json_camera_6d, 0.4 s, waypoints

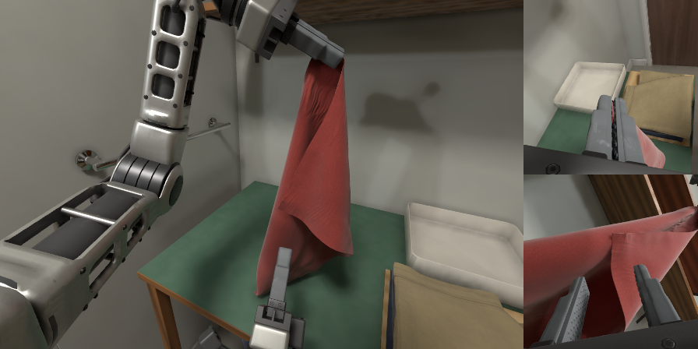R 38 140 386, 23 -86 46, -8 -48 -87, 45. L 97 -163 318, 88 43 18, -25 76 -60, 2. Base. Head 29 24. Camera 1263, 0 -91 -41
{"right": {"position": [0.038, 0.140, 0.386], "rotation": [-0.971, -0.159, 0.180, -0.083, -0.485, -0.871], "gripper": 0.045}, "left": {"position": [0.097, -0.163, 0.318], "rotation": [0.396, -0.488, -0.778, -0.248, 0.758, -0.603], "gripper": 0.002}, "base": [0.000, 0.000, 0.000], "head": [0.497, 0.420]}

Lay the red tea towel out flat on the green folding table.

{"right": {"position": [0.061, 0.093, 0.405], "rotation": [-0.930, -0.338, 0.143, -0.048, -0.275, -0.960], "gripper": 0.045}, "left": {"position": [0.097, -0.163, 0.319], "rotation": [0.396, -0.489, -0.777, -0.248, 0.758, -0.603], "gripper": 0.003}, "base": [0.000, 0.000, 0.000], "head": [0.497, 0.421]}
